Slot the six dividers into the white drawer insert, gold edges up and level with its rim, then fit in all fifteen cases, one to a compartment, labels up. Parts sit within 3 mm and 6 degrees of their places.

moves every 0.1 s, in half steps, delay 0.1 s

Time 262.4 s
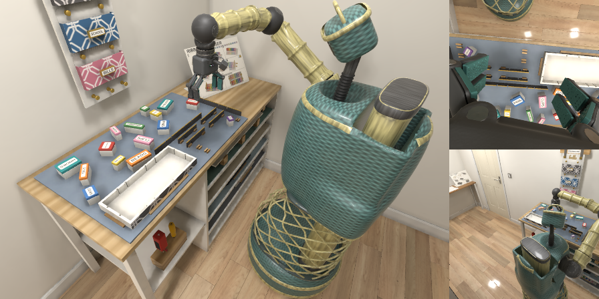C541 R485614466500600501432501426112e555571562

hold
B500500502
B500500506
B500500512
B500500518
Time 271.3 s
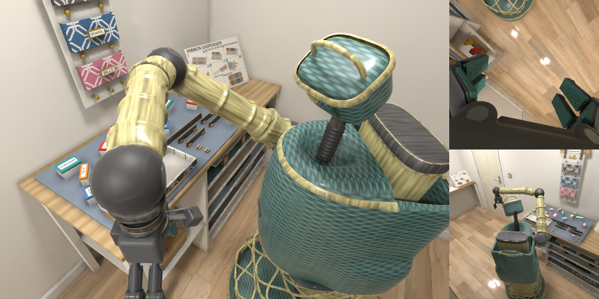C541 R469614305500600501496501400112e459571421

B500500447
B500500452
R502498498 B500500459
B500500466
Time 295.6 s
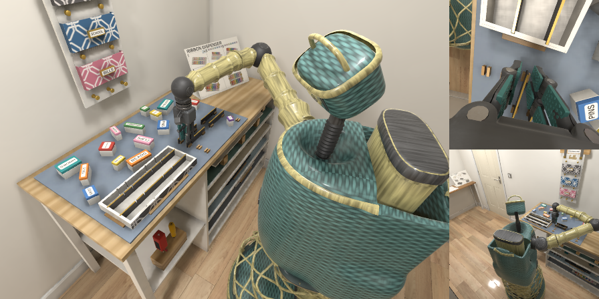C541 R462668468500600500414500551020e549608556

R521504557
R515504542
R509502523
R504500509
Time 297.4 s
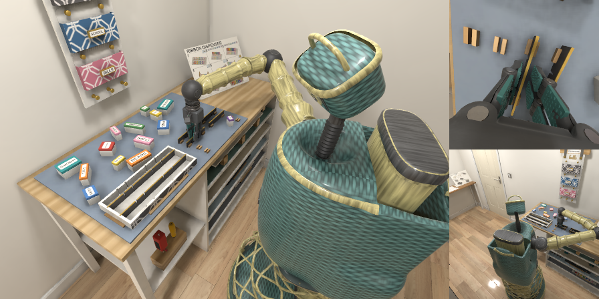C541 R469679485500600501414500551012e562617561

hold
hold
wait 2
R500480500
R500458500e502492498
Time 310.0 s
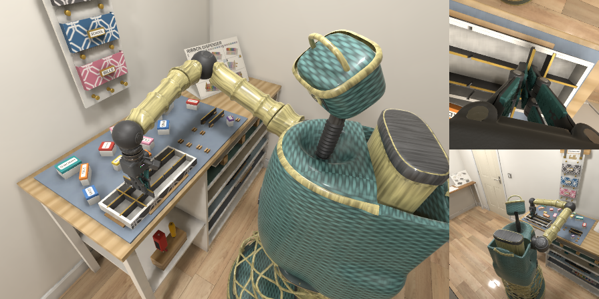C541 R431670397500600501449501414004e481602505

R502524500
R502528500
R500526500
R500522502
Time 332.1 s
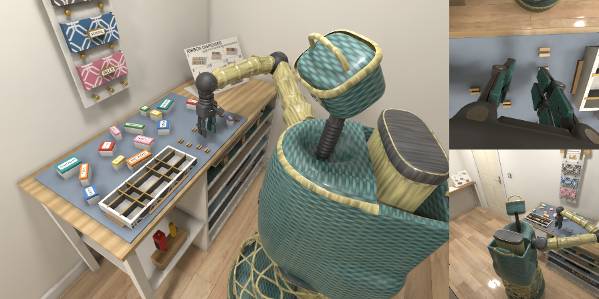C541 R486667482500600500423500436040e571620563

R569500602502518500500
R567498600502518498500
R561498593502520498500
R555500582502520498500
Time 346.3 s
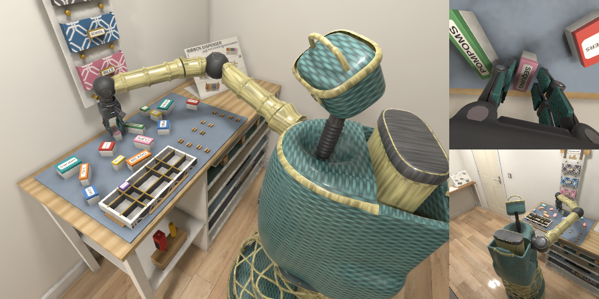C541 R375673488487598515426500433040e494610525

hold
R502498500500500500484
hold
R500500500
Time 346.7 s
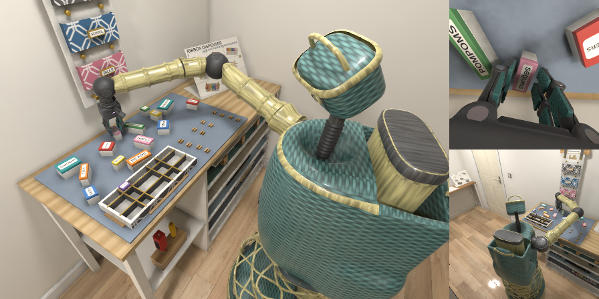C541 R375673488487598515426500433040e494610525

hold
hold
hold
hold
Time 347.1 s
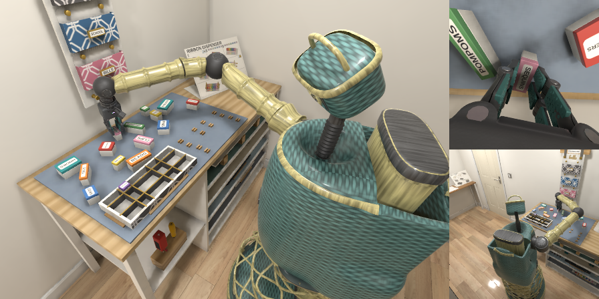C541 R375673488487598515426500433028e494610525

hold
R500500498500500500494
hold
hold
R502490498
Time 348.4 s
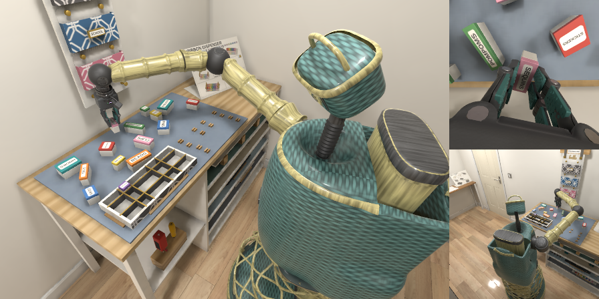C541 R377659484487598516423500436028e495604523

R528492402496536501500
R533498388498538498500
R534500382497538497500
R535500380497536497500
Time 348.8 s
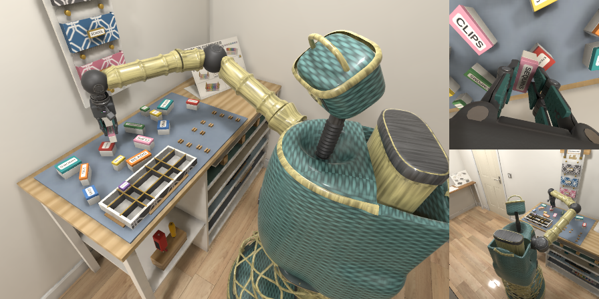C541 R383656461491598517407498462028e491599517

R535500380497536497500
R535498380497538497500
R535498380499538496500
R533500380499538496500
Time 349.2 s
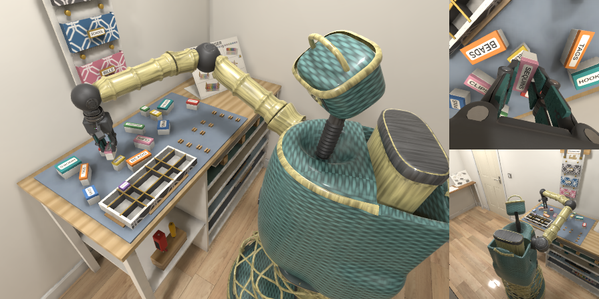C541 R390656438497599517401499486028e484594505

R534500382499538496500e465488432
R534500384502538498500e466488430
R533500388502538498500
R528504402502538498500
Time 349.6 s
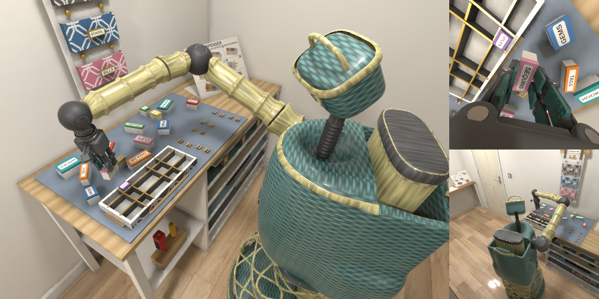C541 R398657408505598518402501519028e476590489

R523510419502536500500
R518516441502534502500
R513516458502530502500
R507510476502520500500
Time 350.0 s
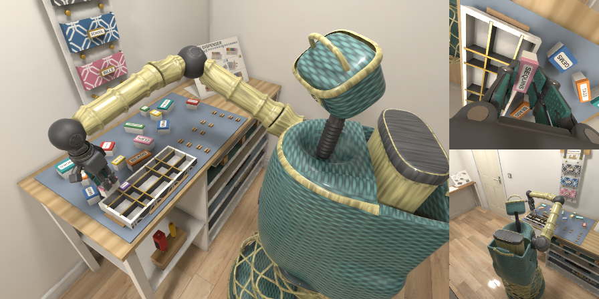C541 R403659392510598518411500545028e472588476

R502504489500508500500
R501500496
hold
hold
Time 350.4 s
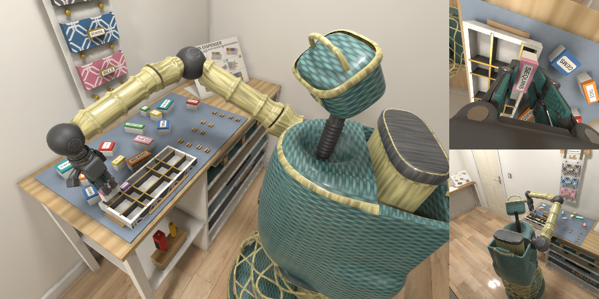C541 R403660389511598517414500551028e471587473

hold
hold
hold
R500500502
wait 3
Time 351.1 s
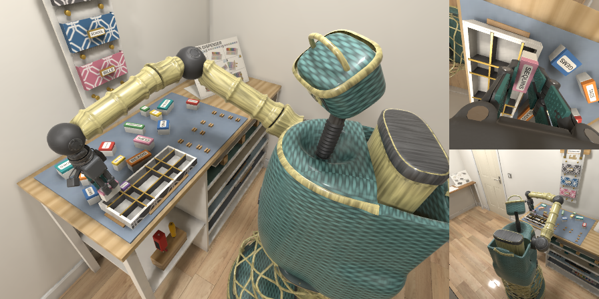C541 R403660390511598517414500551028e471587474

R500502498500502500500
R500506498
hold
hold
R500504500
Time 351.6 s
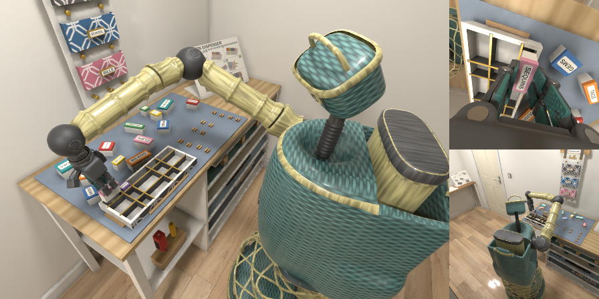C541 R403661390511598517414500551028e471588473

R500512500
R500520500
R500524500
R500526500
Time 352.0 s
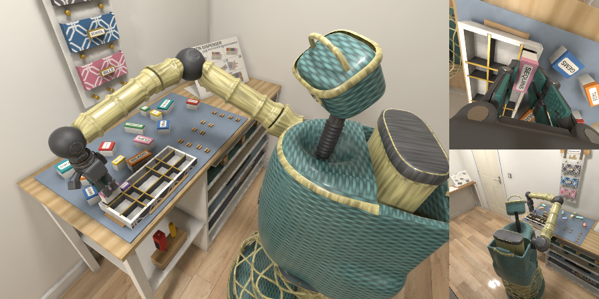C541 R403664390511598517414500551028e470589474

R500526500
R500526500
R502524500
R500518500
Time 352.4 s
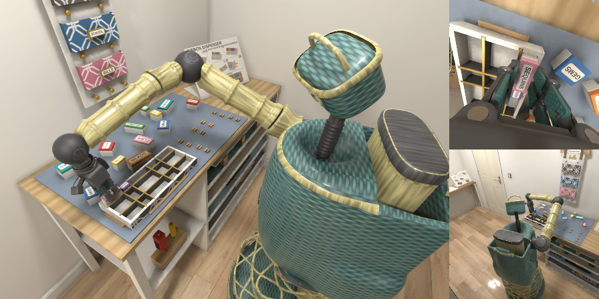C541 R403670390511598517414500551028e469592474

R500512500
R500506498
hold
hold
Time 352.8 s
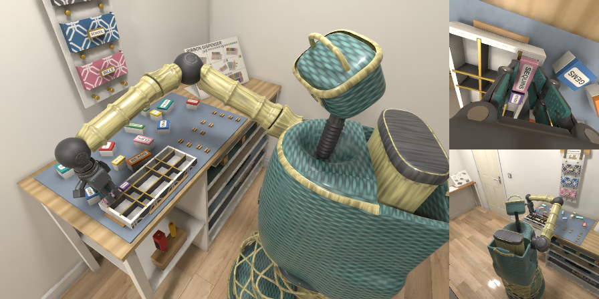C541 R403672390511598518414500551028e468593474

R500502500500500500510
R500500500500500500507
R500498500
R500492500
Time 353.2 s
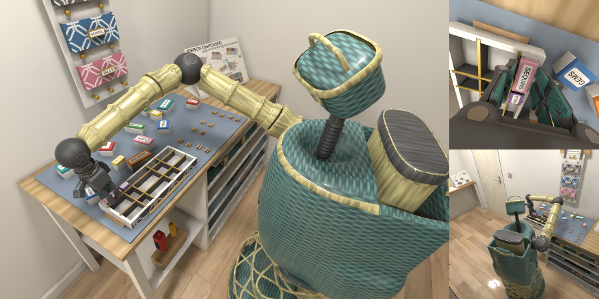C541 R403673390511598518414500551035e468593474

R500478502500502500500
R500466510500506502505
R497470533501514504500
R495482561499524506500
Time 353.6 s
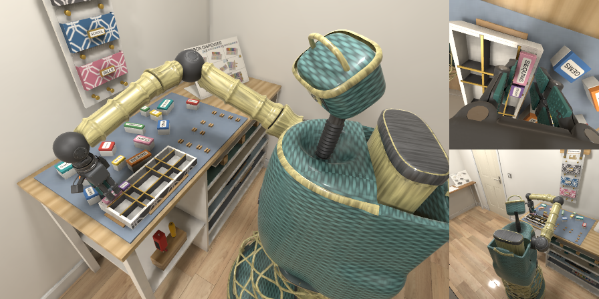C541 R403668391510598517415500553035e470591475

R492494594500532510500
R491498617501536512500
R491498627498536511500
R489500627496534511500
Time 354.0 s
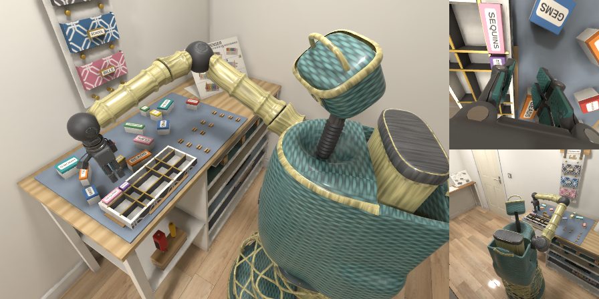C541 R401666414506599515432493573040e477587489

R489500629497534513500
R489498627497536513500
R489498629497536513500e556512580
R487500630497536513500
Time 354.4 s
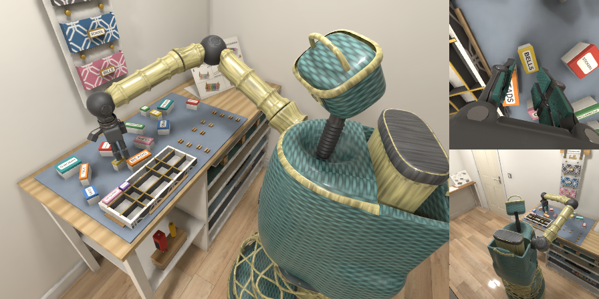C541 R399666442500599511455491589040e490587508

R487502630494536511500
R489498627494534511500
R488498625494534511500
R489498621494536511500
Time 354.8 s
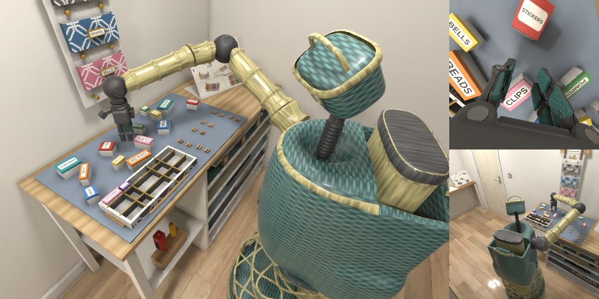C541 R397666468494600507478492597040e503591524

R491500608494536510500
R493502590493534508500
R494506567493532506500
R494510548495528505500
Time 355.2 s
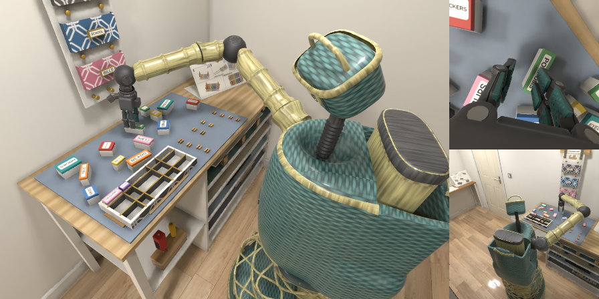C541 R395666492489599504506497600040e513594533

R496508528499518504500
R499502513500508502500
hold
hold
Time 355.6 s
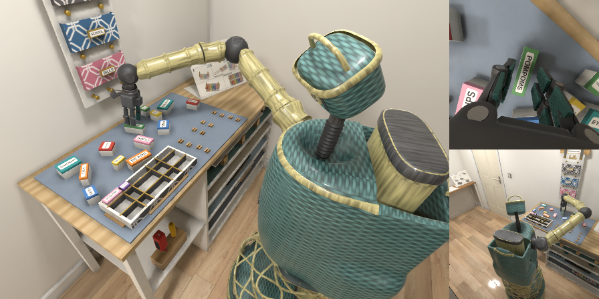C541 R394668499487599503521500598040e515596536

hold
hold
hold
R500498498
R499498496
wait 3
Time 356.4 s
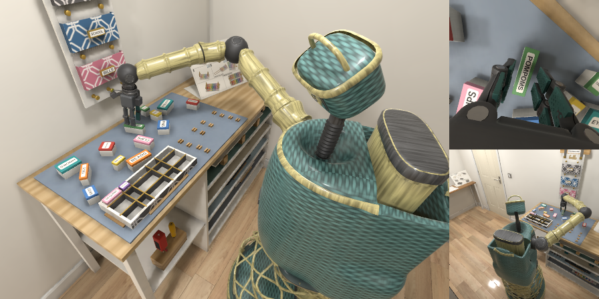C541 R394668499486599503521499598040e515596536

R502510502
R503520503
R500524502
R500522500
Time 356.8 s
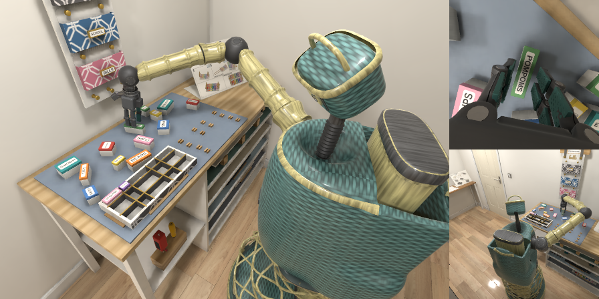C541 R394671500486599503521499598040e515596536

R500514500
R500508500
hold
hold
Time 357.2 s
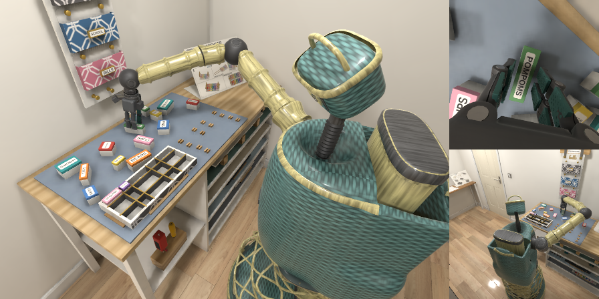C541 R394674500486599503521499598040e515598536

R500498498500500500484
hold
R500500500
hold
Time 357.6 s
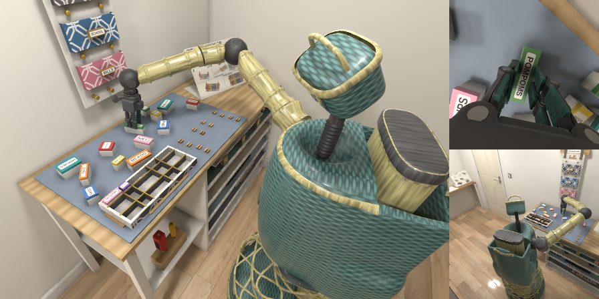C541 R394673500487599503521499598028e515598536

hold
R500502498500500500494
hold
hold
R500484500
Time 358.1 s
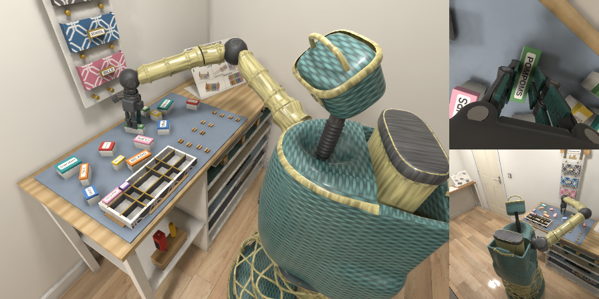C541 R394673500486599503521499598028e514598536

R502466500
R502444498
R503430493
R514438479502492500500e512482499
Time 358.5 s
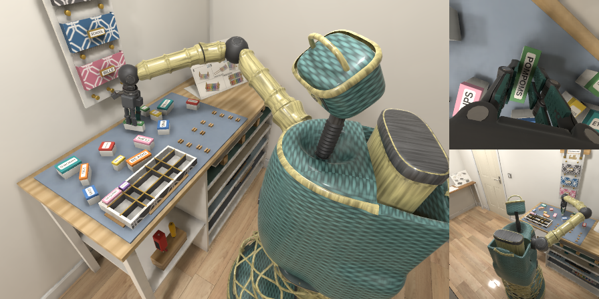C541 R394667500486599503521500598028e516595536

R532454460502484500500e517486504
R551474436502476498500
R567488412502470498500
R574496396502470498500
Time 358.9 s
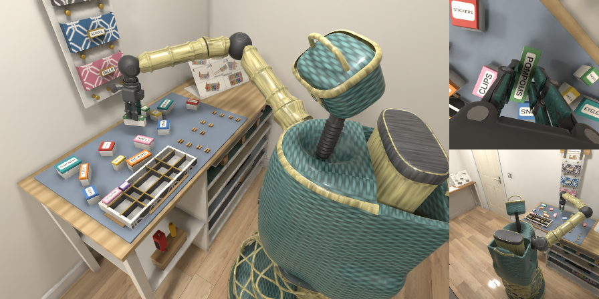C541 R401657491486599503509498600028e519591536

R577498391499470496500
R571500392497468497500
R561500397497468497500
R552500403497470497500
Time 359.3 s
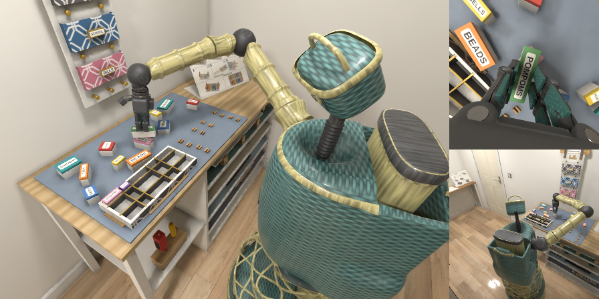C541 R417656468487599501486498599028e523587536

R543500407497470497500
R534500411498468498500e473498481
R525502417498468498500e469502480
R516500423498468498500
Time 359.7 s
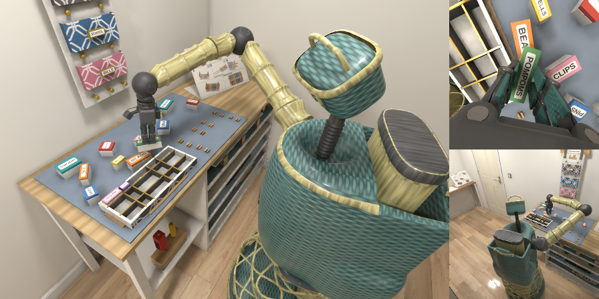C541 R426656450489599497466499594028e519585532

R507500427498468498500
R498500435498470498500
R491500441496470501500
R485500448496470501500
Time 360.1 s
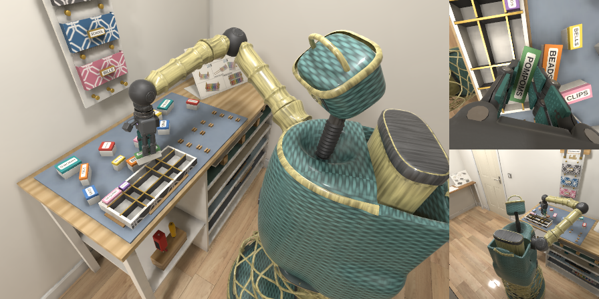C541 R428656431491599493442500581028e511585526

R478500456498470502500
R476508464498468502500
R478518474498470502500
R480516482498474502500
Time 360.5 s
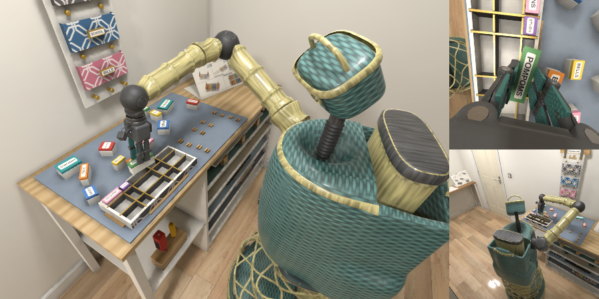C541 R424657421493599490424501565028e503587521

R485512487498478502500
R492506492500486502500
hold
hold
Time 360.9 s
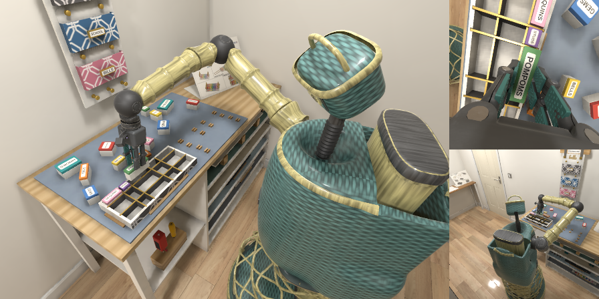C541 R421660418493599488414500552028e499590519

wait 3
R500500500
hold
hold
R500504502
R498508502500500502500
hold
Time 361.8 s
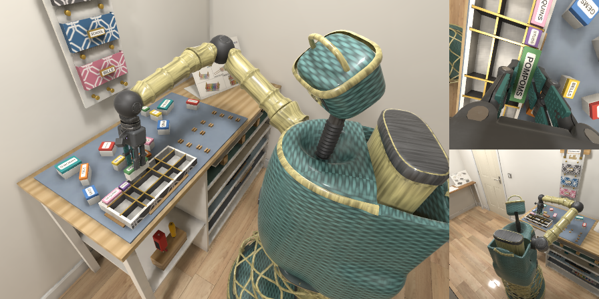C541 R421660419493599488414500551028e499590520

hold
R502506498
R502512500
R500520500
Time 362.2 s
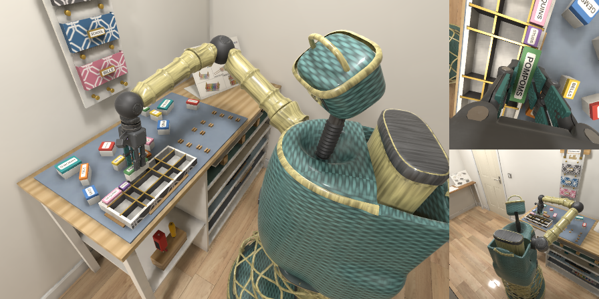C541 R420661419492599489414499551028e499591520

R500524500
R500526498
R500524498
R500524500
